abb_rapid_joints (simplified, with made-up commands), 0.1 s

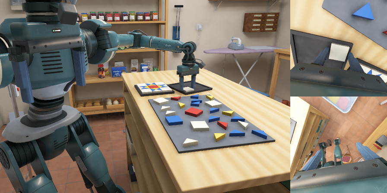R joints 129 55 -101 117 -61 98 -117, 355 -217 253, 0 0 -100, 0 -100 0, 110. L joints 106 101 -112 92 -94 84 -39, 301 601 27, -1 0 -100, -51 -86 0, 62. Torso joints 403. Base. Camera 725 -475 376, -51 79 -33, 84 54 -2
T_ROB_R: MoveAbsJ [128.9,54.8,-101.2,117.4,-60.7,98.4,-117.4], v10, fine, tool0;
T_ROB_R: g_MoveTo 110.0;
T_ROB_L: MoveAbsJ [105.8,101.4,-111.9,92.1,-93.6,84.0,-39.2], v10, fine, tool0;
T_ROB_L: g_MoveTo 61.6;
Set_torso [403.1];
Set_base [0.0,0.0,0.0];

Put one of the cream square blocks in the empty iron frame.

T_ROB_L: MoveAbsJ [105.9,101.5,-111.1,92.3,-93.7,85.1,-39.2], v40, fine, tool0;
T_ROB_L: g_MoveTo 67.0;
Set_base [0.1,-0.1,0.0];
